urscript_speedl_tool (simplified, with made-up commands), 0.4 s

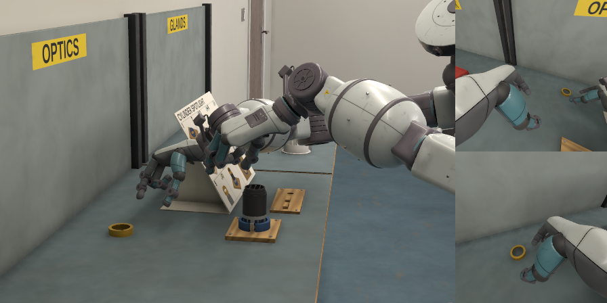R -176 511 1748, -38 82 -44, -74 2 67, 48, tips 21 11 153, 21 104 155, 8 55 93. L 5 380 1533, -26 84 48, 88 0 48, 42, tips 21 -15 153, 21 -100 155, 9 -54 93. Base. Camera 600, 0 22 97, 100 -1 0

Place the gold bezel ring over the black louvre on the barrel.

right: speedl(in_tool([0.038, 0.082, 0.120, -0.07, 0.01, 0.09]), a=5)
right: rq_move(151)
right: set_thumb([0.000, 0.000, 0.000])
right: set_index([0.000, 0.000, 0.000])
right: set_middle([0.000, 0.000, 0.000])
left: speedl(in_tool([-0.068, -0.103, -0.057, 0.19, 0.00, -0.32]), a=5)
left: rq_move(166)
left: set_thumb([0.000, 0.000, 0.000])
left: set_index([0.000, 0.000, 0.000])
left: set_middle([0.000, 0.000, 0.000])
set_base([0.000, 0.000, 0.000])
